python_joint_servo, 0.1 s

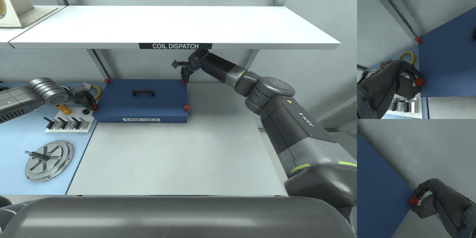R joints 80 12 -80 54 57 -54 33, 681 -40 101, 2 1 -100, 97 26 2, 16, tips 14 31 124, 24 62 125, 6 63 125, -10 43 56, -22 42 51. L joints 106 79 -120 107 55 -52 64, 473 443 100, -1 -3 -100, -94 -35 2, 16, tips 14 -31 124, 24 -63 125, 5 -62 125, -10 -43 56, -22 -42 51. Torso joints 296. Base. Head 0 54. Camera 84 4 574, 55 0 -84, 0 -100 0
right.servo_j([1.391, 0.208, -1.405, 0.941, 0.996, -0.947, 0.571])
right.gripper.move(0.016)
right.move_thumb(0.014, 0.031, 0.124)
right.move_index(0.024, 0.062, 0.125)
right.move_middle(0.006, 0.063, 0.125)
right.move_ring(-0.010, 0.043, 0.056)
right.move_little(-0.022, 0.042, 0.051)
left.servo_j([1.852, 1.370, -2.097, 1.861, 0.957, -0.901, 1.121])
left.gripper.move(0.016)
left.move_thumb(0.014, -0.031, 0.124)
left.move_index(0.024, -0.063, 0.125)
left.move_middle(0.005, -0.062, 0.125)
left.move_ring(-0.010, -0.043, 0.056)
left.move_little(-0.022, -0.042, 0.051)
torso.move(0.296)
base.move(0.000, 0.000, 0.000)
head.move(0.000, 0.948)

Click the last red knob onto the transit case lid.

right.servo_j([1.395, 0.217, -1.402, 0.956, 0.994, -0.953, 0.577])
right.gripper.move(0.001)
right.move_thumb(0.018, 0.061, 0.111)
right.move_index(0.021, 0.047, 0.119)
right.move_middle(0.005, 0.048, 0.118)
right.move_ring(-0.011, 0.043, 0.057)
right.move_little(-0.021, 0.042, 0.051)
left.servo_j([1.858, 1.375, -2.091, 1.870, 0.959, -0.909, 1.119])
left.gripper.move(0.001)
left.move_thumb(0.017, -0.059, 0.113)
left.move_index(0.022, -0.048, 0.120)
left.move_middle(0.005, -0.049, 0.119)
head.move(-0.001, 0.948)
